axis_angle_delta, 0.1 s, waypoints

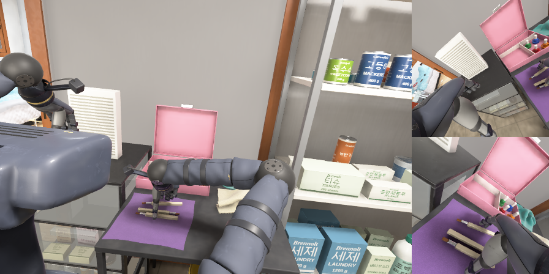R 538 -120 34, 1 6 -100, 98 -18 0, 96, tips 15 -11 123, 24 103 125, 6 104 125, -10 40 66, -22 39 59. L 482 147 287, 0 0 -100, -100 0 0, 96, tips 15 12 123, 21 -106 124, 4 -106 125, -13 -107 122, -28 -104 102. Base. Camera -154 -187 545, 94 -10 -33, -7 -99 9

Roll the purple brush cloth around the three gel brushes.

right position: 1.0 -0.1 0.0; rotation: -0.79 0.31 0.53 1.9; thumb: 0.0 -0.1 0.0; index: 0.0 0.2 -0.1; middle: 0.0 0.1 0.0; ring: 0.0 0.0 -0.1; little: 0.0 0.0 0.0
left position: 0.0 -0.1 0.0
